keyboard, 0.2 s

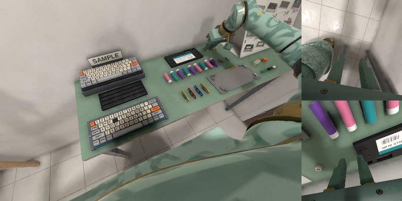R 327 381 561, -9 93 36, -97 -1 -23, 23. L -504 320 -44, 0 100 0, -41 0 91, 30. Base. Head -24 60. Camera 441, 0 87 50, 100 0 0

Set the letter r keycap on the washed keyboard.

R> d43 f1 w35 i1 e8
